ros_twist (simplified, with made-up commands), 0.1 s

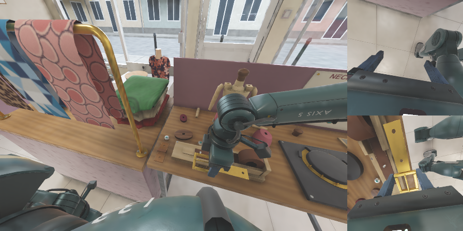R 318 -51 864, 0 0 -100, -100 1 0, 58. L 105 340 607, -1 0 -100, -1 -100 0, 110. Base. Camera 111 22 1221, 73 19 -65, 26 -97 0

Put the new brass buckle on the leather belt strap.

right_twist: {linear: {x: 0.065, y: 0.072, z: -0.016}, angular: {x: 0.00, y: 0.00, z: 0.00}}
right_gripper: {position: 0.040}
left_twist: {linear: {x: 0.000, y: 0.000, z: 0.000}, angular: {x: 0.00, y: 0.00, z: 0.00}}
left_gripper: {position: 0.110}
cmd_vel: {linear: {x: 0.000, y: 0.000}, angular: {z: 0.00}}
